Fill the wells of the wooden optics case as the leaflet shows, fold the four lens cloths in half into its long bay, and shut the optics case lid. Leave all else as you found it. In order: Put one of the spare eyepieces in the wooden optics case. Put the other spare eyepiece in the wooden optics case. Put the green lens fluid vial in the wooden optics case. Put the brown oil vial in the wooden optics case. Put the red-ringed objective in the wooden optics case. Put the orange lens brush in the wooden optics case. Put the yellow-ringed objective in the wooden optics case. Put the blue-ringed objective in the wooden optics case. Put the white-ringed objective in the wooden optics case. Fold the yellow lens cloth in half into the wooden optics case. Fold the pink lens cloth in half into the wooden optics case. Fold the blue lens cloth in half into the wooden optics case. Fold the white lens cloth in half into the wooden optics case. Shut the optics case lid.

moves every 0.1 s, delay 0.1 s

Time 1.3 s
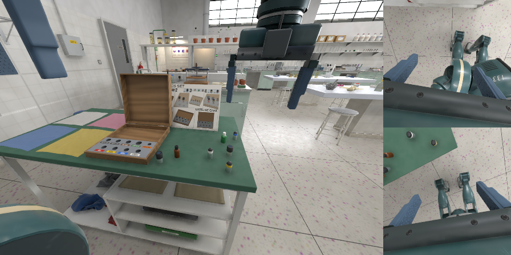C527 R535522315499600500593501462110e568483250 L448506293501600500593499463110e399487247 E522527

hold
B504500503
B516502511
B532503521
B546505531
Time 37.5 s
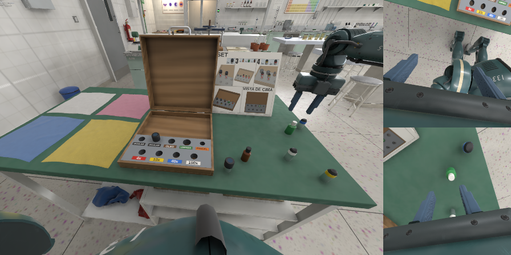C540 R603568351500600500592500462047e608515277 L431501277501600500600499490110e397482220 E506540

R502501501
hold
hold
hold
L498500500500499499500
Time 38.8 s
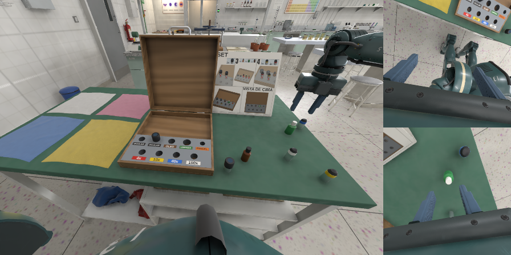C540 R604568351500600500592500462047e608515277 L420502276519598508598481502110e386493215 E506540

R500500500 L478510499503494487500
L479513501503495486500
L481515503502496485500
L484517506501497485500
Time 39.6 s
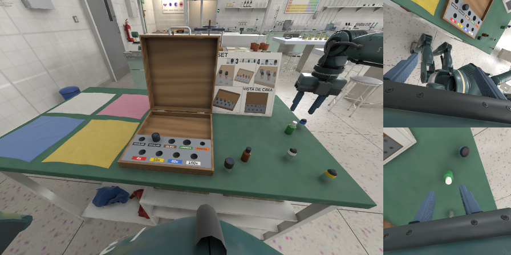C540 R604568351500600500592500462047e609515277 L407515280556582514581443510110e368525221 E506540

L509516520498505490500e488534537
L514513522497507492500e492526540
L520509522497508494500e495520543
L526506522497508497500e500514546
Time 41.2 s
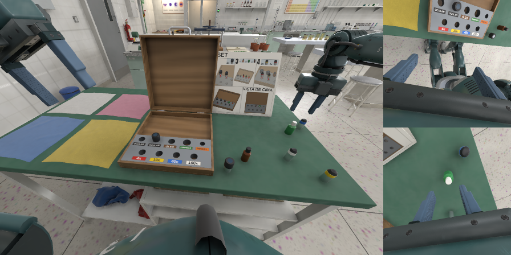C540 R604569351500600500592500462047e609515277 L440532309532594491594467488110e375521271 E506540

L503506508503500513500e510478503
L501505507503499512500e509479501
L499503506503499511500e508481499
L497502505503499510500e507483498
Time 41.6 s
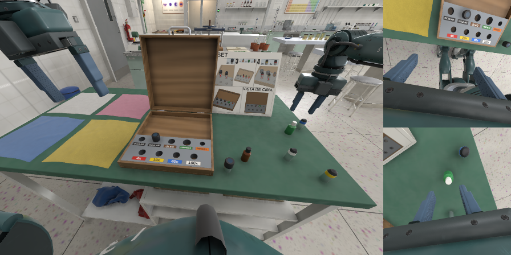C540 R604569351500600500592500462047e609515277 L441534312515599496598484488110e379512272 E506540

L496502505502499509500e507485498
L496502504502498508500e506487497
L496501503502498506500e505489496
L497500502502499505500e503491497
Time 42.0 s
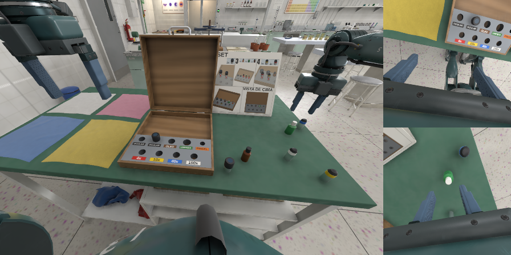C540 R604568351500600500592500462047e609515277 L439534313503600499599496490110e382506270 E506540

L498500502501499503500
L499500501501499502500
hold
hold
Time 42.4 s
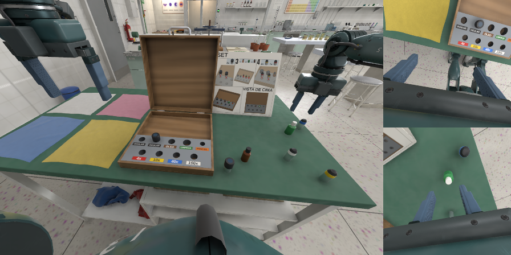C540 R604569351500600500592500462047e609515277 L438535314500600500600500491110e382505270 E506540

hold
L508503500500500500460
L518506499500500500460
L530509498500501500460e514488509
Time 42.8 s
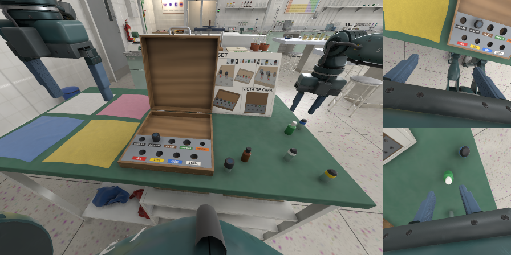C540 R604569351500600500592500462047e609515277 L442536314500600500600500491100e384504271 E506540

L538512498500500500460e519484512
L541514498500500500460e523484515
L541514498499500500465e524486517
L541514498e526488517
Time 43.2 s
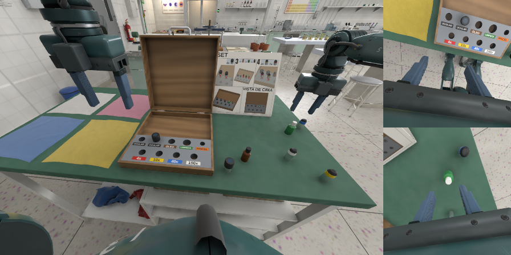C540 R604569351500600500592500462047e609515277 L458541312499600500600501490064e393497277 E506540

L542514497e528488517
L542515497e529489517
L541515497e531490517
L541515497e532492516
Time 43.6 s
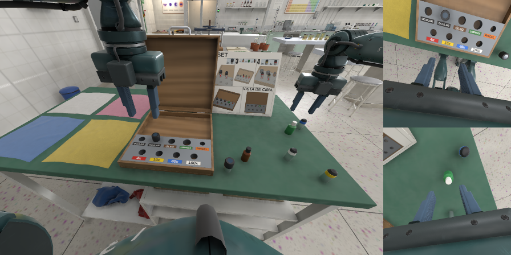C540 R604568351500600500592500462047e609515277 L476547311499600499600501490047e406492285 E506540

L541515497e534494516
L541516497e536495515
L541516497
L541516497
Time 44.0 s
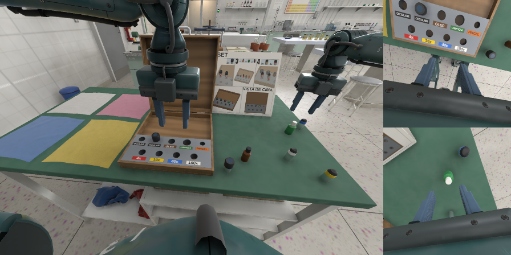C540 R604568351500600500592500462047e609515277 L493554310500600499600500490047e421490291 E506540

L541516497
L541515497e539500509
L541515496501500500500e541500506
L540516496e540503506
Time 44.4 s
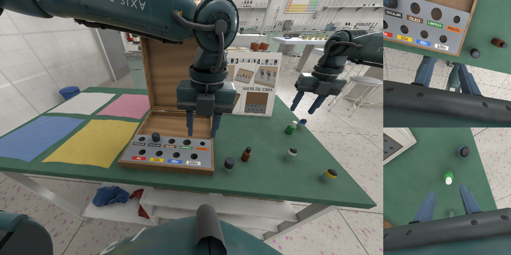C540 R604568351500600500592500462047e609515277 L510560308499600499600501490047e438490295 E506540

L539518496e539507506
L534518498e534509505
L528518498e527509503
L518514499
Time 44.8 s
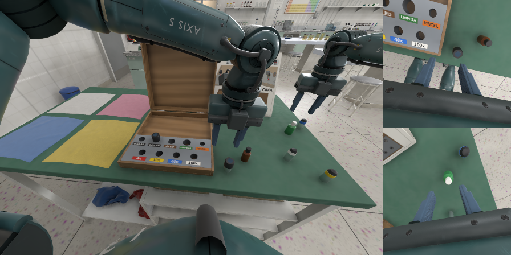C540 R604569351500600500592500462047e609515277 L525568306499600499600501490047e453494297 E506540

L511511499
L505505500
L502502499
hold
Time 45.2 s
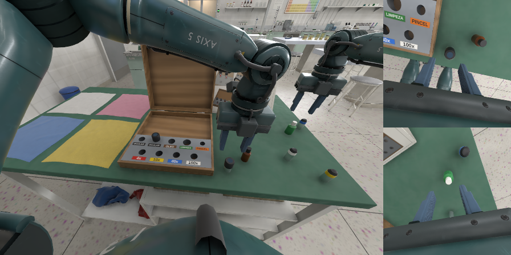C540 R604568351500600500592500462047e609515277 L528571306499600499600500490047e456495298 E506540

hold
L501504500
L502510500501500499500
L503517499
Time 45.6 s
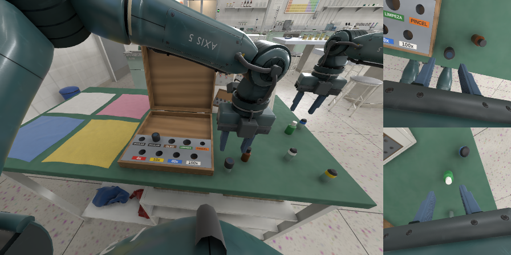C540 R604568351500600500592500462047e609515277 L529573306500600500600500490047e456496298 E506540

L503521499
L503524499
L502524500
L500521500
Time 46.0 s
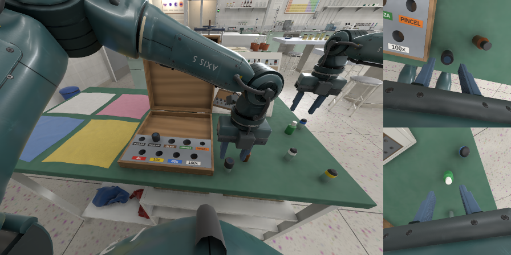C540 R604568351500600500592500462047e609515277 L530582306500600500600500490047e459500300 E506540

L500517500e505504502
L500513500
L500509500
L500505500
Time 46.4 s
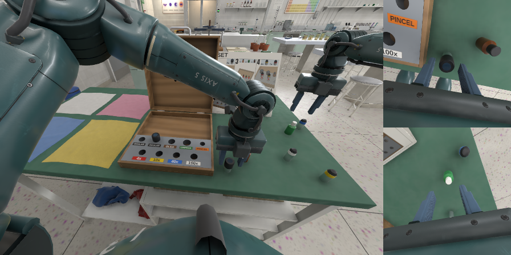C540 R604569351500600500592500462047e609515277 L530588305500600500600500490047e461502301 E506540

hold
hold
hold
L500499501500501500495
hold
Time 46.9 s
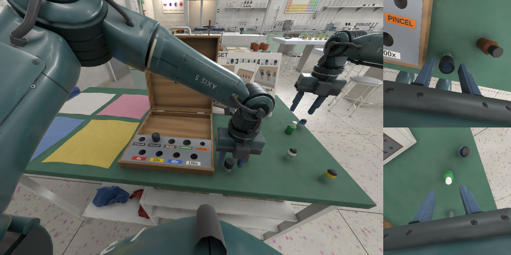C540 R604569351500600500592500462047e609515277 L530588306500600500599500490042e461502301 E506540

L500500500500500500495
hold
L500500500500500500495
L500500500
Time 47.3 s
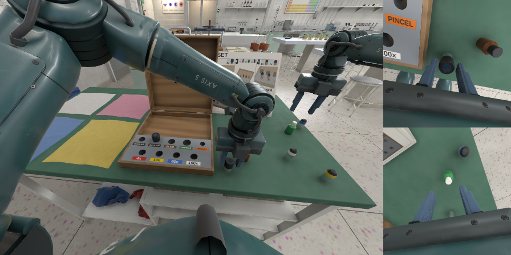C540 R604569351500600500592500462047e609515277 L530588306500600500599500490032e461502301 E506540

L500500500500500500495
hold
L500500500500500500495
hold
L500500500500500500495
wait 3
L500492500
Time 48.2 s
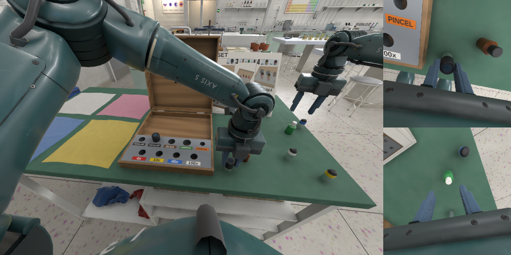C540 R604569351500600500592500462047e609515277 L530588306500600500599500490028e461502301 E506540

L499482500
L497470501500499500500
L493465502
L483469505
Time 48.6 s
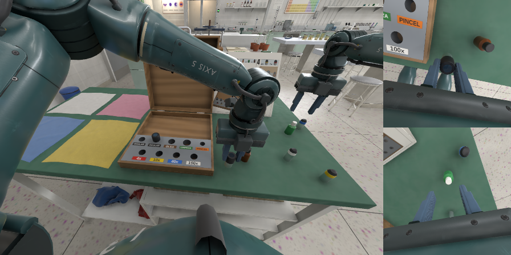C540 R604569351500600500592500462047e609515277 L528578306500600500600500491028e457498300 E506540

L471476508e470487495
L464484511
L461490511
L460494511
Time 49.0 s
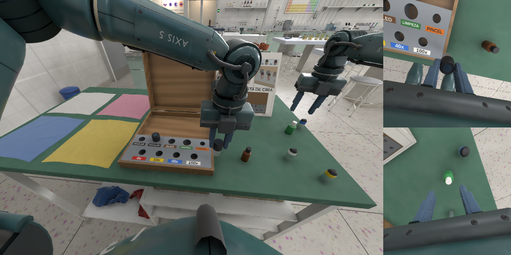C540 R604568351500600500592500462047e609515277 L515570310501600500600499490028e442494299 E506540

L460496511e463499497
L460497511e464500495
L460498510e464501493
L459498510e464504493
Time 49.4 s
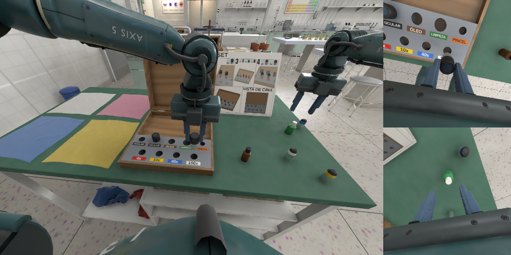C540 R604569351500600500592500462047e609515277 L498569315501600501600499491028e426494297 E506540

L460498510e465505492
L460499511499500501500e466507491
L460499512e467508490
L460499513e468509489
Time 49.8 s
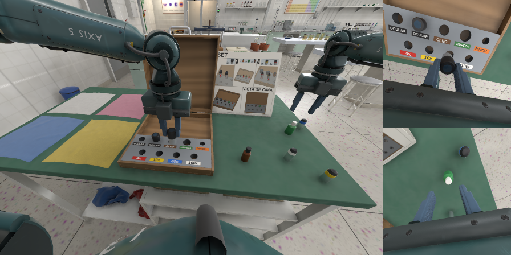C540 R604568351500600500592500462047e609515277 L481568320500600500600500491028e412497293 E506540

L461499514500500500500e470509489
L462501516e472511490
L463503518e476512491
L464506519e479513493
